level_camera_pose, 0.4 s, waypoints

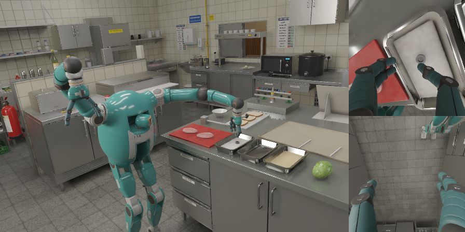R -438 350 1131, 0 100 0, 74 0 67, 126, tips 0 -75 146, 12 74 147, -12 74 147. L 352 706 1666, -1 95 30, 21 30 -93, 45, tips 0 31 145, 12 -31 147, -12 -31 147. Base. Camera 792, -3 32 95, 100 9 0
R391587533500600500574500567126t500500500i500500500m500500500 L588676666499595530521530407045t500500500i500500500m500500500 B500500500

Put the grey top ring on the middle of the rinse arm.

R390588533499600500574500567126 L589680662500600504522504402038t500498500i500502500m500503500
